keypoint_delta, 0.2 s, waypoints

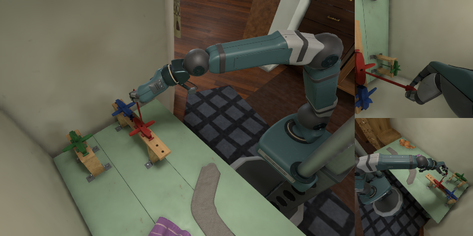R -141 475 482, -65 58 50, -61 0 -79, 4, tips 15 32 124, 16 58 125, 7 45 62. Base. Camera 854, 0 78 62, 100 0 0

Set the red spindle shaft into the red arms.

R499502499497499497503499504t501510497i502490496m500500500
